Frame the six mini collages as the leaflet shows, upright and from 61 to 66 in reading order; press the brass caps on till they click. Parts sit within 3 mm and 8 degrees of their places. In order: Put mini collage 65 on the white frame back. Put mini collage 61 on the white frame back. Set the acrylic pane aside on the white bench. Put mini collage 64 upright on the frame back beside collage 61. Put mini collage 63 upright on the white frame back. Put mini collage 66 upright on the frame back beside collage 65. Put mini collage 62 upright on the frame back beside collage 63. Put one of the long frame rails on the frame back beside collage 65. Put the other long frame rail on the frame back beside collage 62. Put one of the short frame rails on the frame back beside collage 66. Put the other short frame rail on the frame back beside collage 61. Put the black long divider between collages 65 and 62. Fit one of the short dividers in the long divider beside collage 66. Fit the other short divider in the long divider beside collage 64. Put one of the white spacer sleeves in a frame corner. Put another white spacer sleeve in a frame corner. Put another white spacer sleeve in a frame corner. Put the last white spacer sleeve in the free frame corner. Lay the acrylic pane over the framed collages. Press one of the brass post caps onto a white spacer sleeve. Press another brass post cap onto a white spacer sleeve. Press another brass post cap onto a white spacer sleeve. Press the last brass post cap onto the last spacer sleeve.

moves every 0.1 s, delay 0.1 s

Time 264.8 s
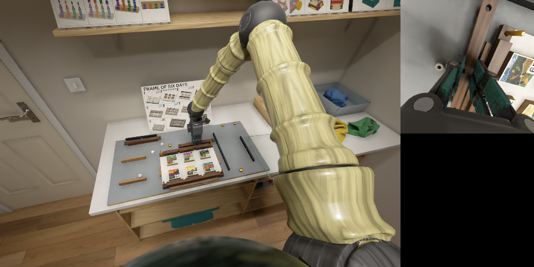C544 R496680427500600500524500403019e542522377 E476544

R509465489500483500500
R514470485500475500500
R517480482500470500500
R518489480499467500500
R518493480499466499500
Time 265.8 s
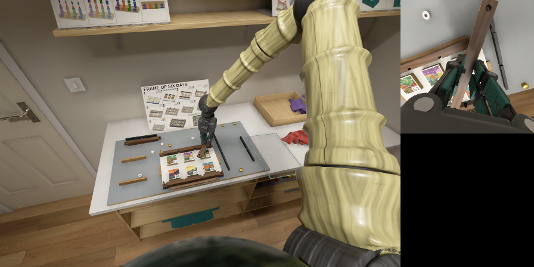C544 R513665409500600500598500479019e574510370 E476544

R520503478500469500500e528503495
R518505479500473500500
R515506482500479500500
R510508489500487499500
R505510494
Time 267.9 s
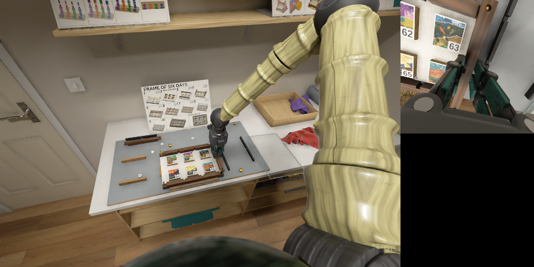C544 R523674399500600500597500524019e583516370 E476544

R500509500501500498500
R500509499501500498500
R501509499
R501508500
hold
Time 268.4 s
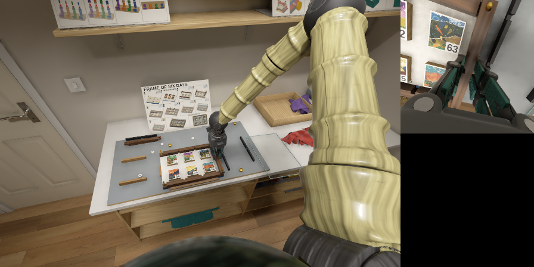C544 R523679399502600500597498524019e578518373 E476544

hold
hold
R501502500500500500500
R501505500500500501500
R501505500
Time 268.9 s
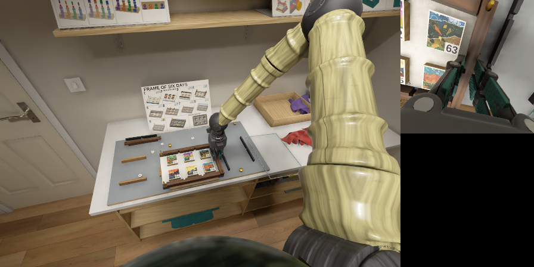C544 R523680399501600500597499524019e579519373 E476544

R501503500499500501500
hold
hold
hold
R501500500500500500510
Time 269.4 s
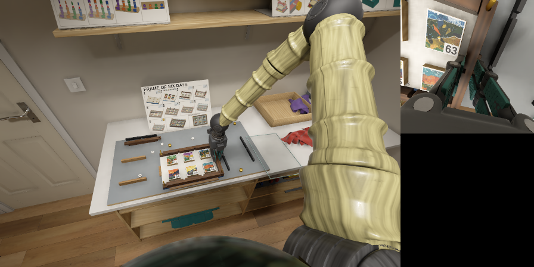C544 R523681399500600499597500524019e580521373 E476544

hold
hold
hold
R498494500
R496485500
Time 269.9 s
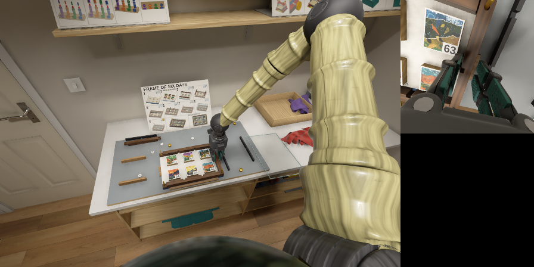C544 R523680399500600499597500524030e581520373 E476544

R487480503501497500505
R472480508500491500500
R459485512500486499500
R453491515500484500500
R451495515500482500500
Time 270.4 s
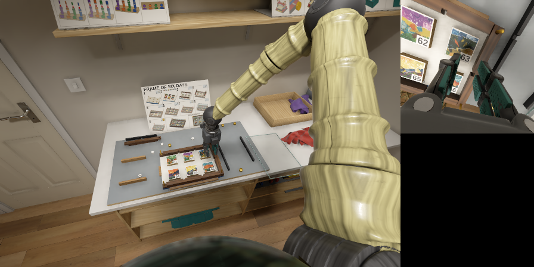C544 R510672403500600500593500538035e575519374 E476544

R452497515500481500500
R453499514500480501500
R453500514500479501500e471517510
R454500514501478501500
R453500514501477501500
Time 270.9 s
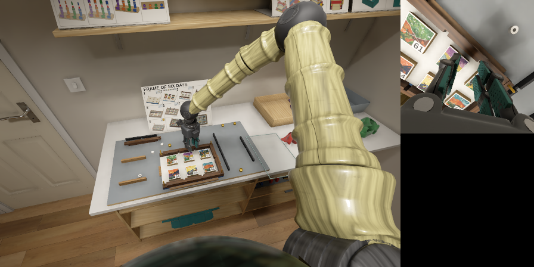C544 R484671411500600499573500569035e560527379 E476544

R454500514500478500500
R454500514500478500500
R455500514501478501500
R454500514501478501500
R454499514501478501500
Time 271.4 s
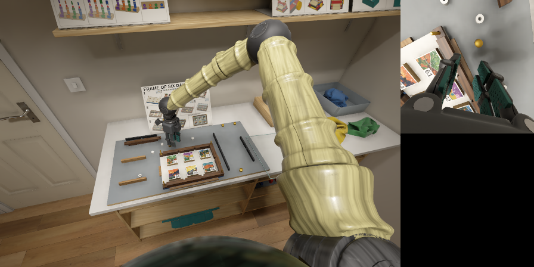C544 R460671419500600499538500592035e544539383 E476544

R454499514501478501500
R454500514501479500500
R452501514500480500500
R452501515500481501500
R452503515501482501500
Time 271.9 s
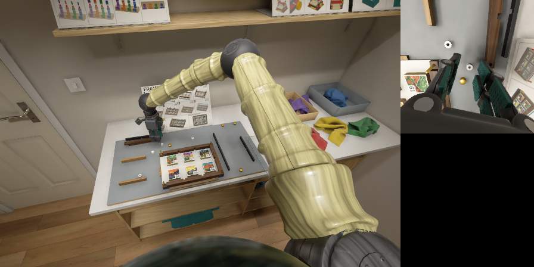C544 R435671426501600499500501600035e525552383 E476544

R455505514501484500500e458525493
R461508511501488500500e463524492
R472511508501492501500e472521494
R486513505
R496509503
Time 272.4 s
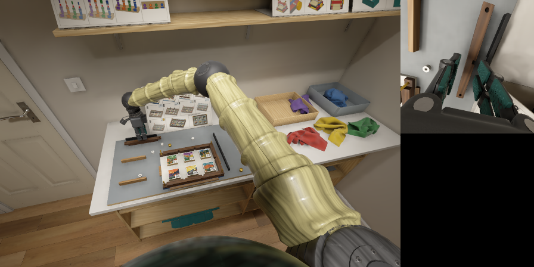C544 R415676432500600499477501597035e509564380 E476544

hold
R500501500501500500500
hold
hold
hold
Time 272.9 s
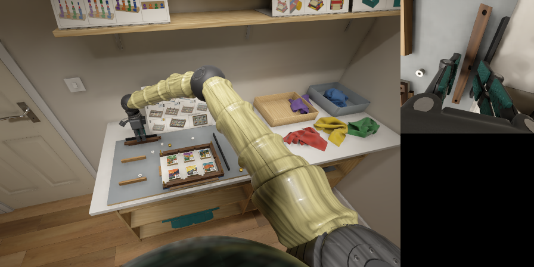C544 R415677433500600500477500597035e508565380 E476544

hold
R501500500
hold
hold
hold
R501506500500500500494
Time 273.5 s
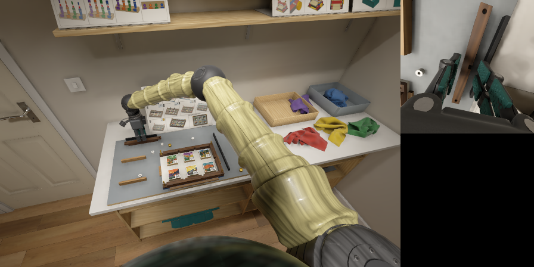C544 R415678433500600500477500597035e508565380 E476544

R501512500
R500514500500499500500
R500511500
R500506499
hold
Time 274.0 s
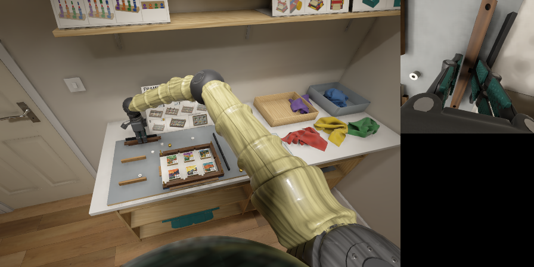C544 R415683433500600500476500597029e507569380 E476544

hold
R500500500500500500471
hold
hold
hold
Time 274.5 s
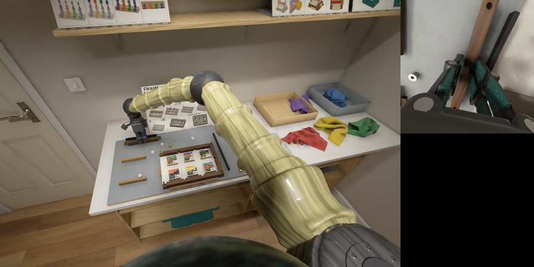C544 R415683433500600500476500597020e507569380 E476544

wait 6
R499499499
hold
hold
hold
R500489500
R501476499500499500500
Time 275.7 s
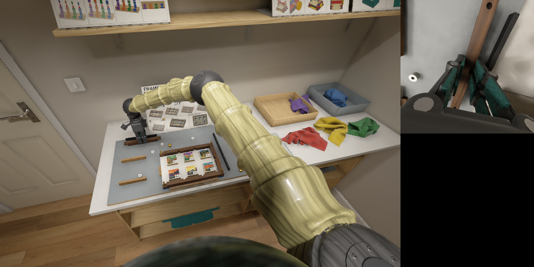C544 R415682432500600500476500597019e508568380 E476544

R506464492500494500500
R512461483500487500500
R518467475500479500500
R522478470499474500500e531470504
R524488468499472499500e530479504
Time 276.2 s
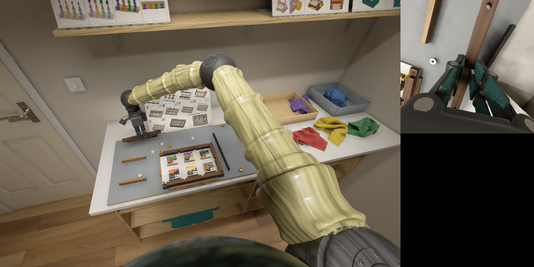C544 R422665423499600501450499587019e520551382 E476544

R523492468499470499500e530484503
R523496468499469499500
R523498468499469499500
R523499469499469500500
R523501468499469500500
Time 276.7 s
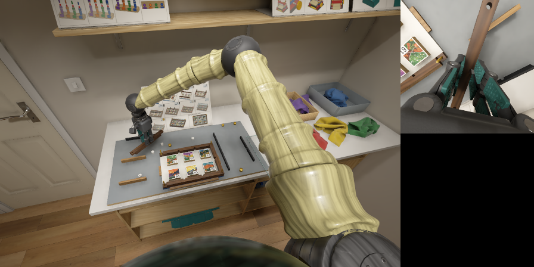C544 R433663408500600501414499552019e536544384 E476544

R523501468499469500500
R524501467500470499500
R524502467500471499500
R524504466499473499500
R522507469499477500500
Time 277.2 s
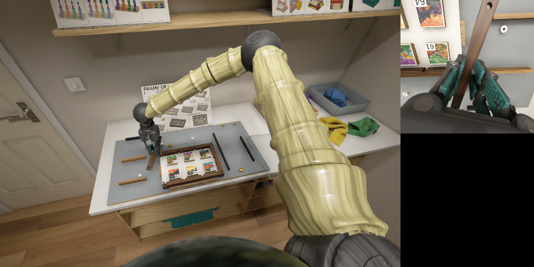C544 R446664391500600501400500498019e549542384 E476544

R519509475499482500500
R512511484500490500500
R506512492500496499500
R501508497
R500503499
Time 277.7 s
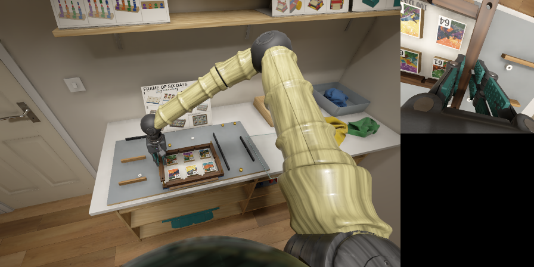C544 R453669382500600500403500476019e552543384 E476544

hold
hold
R499502500
R499505500
R500506500
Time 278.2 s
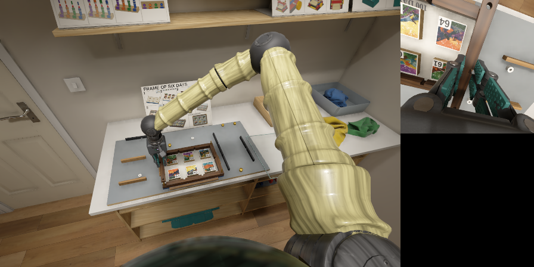C544 R453670382500600500403500476019e552544384 E476544

R500505500500500501500
R500505500
R500505500
hold
hold
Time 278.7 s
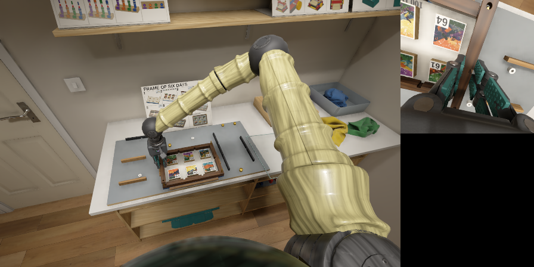C544 R453673382499600500403499476019e552546385 E476544

hold
R500503499500500500500
R500506499500500501500
R499509499499500502500
R499510499
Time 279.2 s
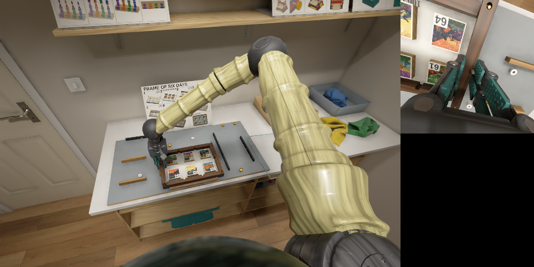C544 R453675382498600500403498476019e552547385 E476544

R500509499
R500507499
R500504499
hold
hold
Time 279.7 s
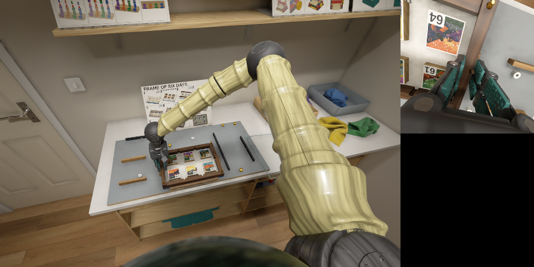C544 R453679382497600499403497476019e551549385 E476544

hold
R500502499
R499505499500500499500
R499505499500500498500
hold
R500501499500500499500
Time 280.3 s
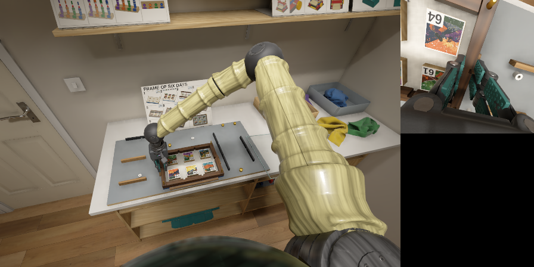C544 R453680382499600500403499476019e549550385 E476544

hold
hold
R500498500
R501496500
R501492500
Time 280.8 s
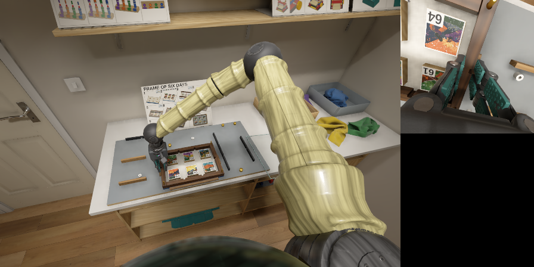C544 R453680382499600499403499476019e549550385 E476544

R500488500
R500484499
R500482499
R500483499
R500484499
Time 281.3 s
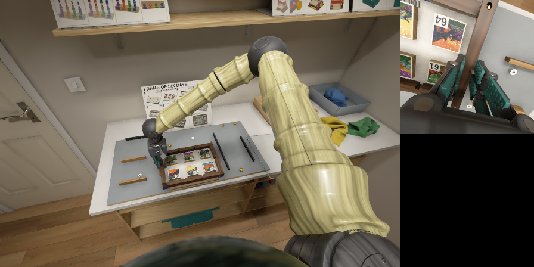C544 R453671382499600500403499476019e552545384 E476544

R500487499
R499491500500502500500
R499496501500510500500
R500498501500519500500
R500500500500527500500
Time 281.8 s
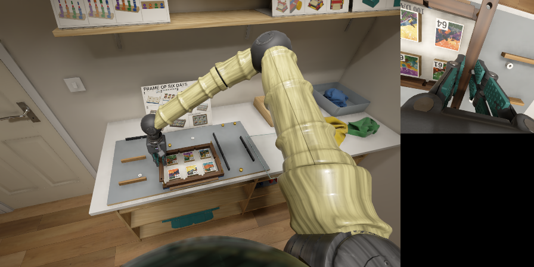C544 R453668382499600500400499496019e553542384 E476544

R500500499500531500500
R499499499500535500500
R499499500500538500500
R500500500500540499500
R500500499500542500500
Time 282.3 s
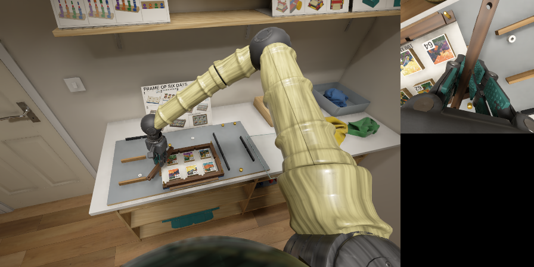C544 R453668382500600500416500554019e550539383 E476544

R500499499500545500500
R500499500500546500500
R500499500500547500500
R499500500500547500500
R499500499500547500500
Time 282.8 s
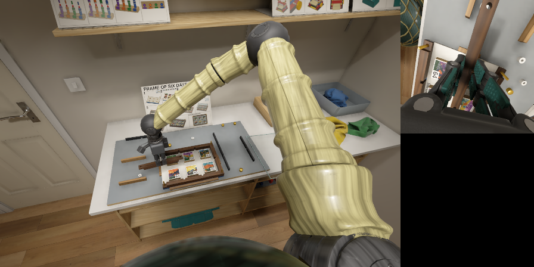C544 R453668382500600500486500599019e547536382 E476544

R500500499500547500500
R500499500500546500500
R500499500500544500500
R500499499500542500500
R500500499500540500500
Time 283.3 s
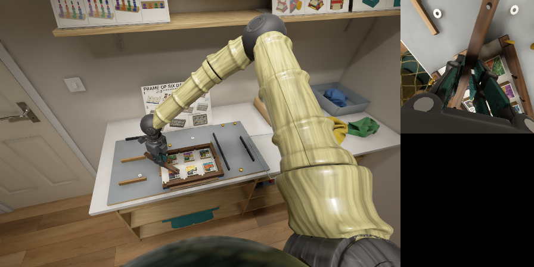C544 R453668381500600500570500571019e543531381 E476544

R499499500500536500500e490489496
R500500500500533500500
R500501500500529500500
R500504499500524500500
R500503500500514500500
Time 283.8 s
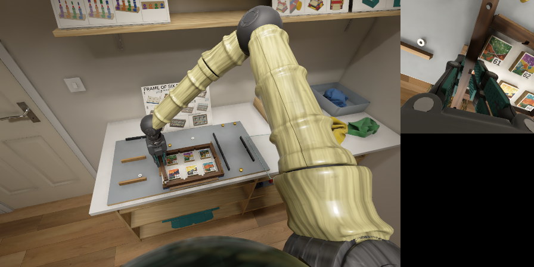C544 R453669381500600500597500526019e539527379 E476544

hold
R500499500500501500500
R500499499
hold
hold
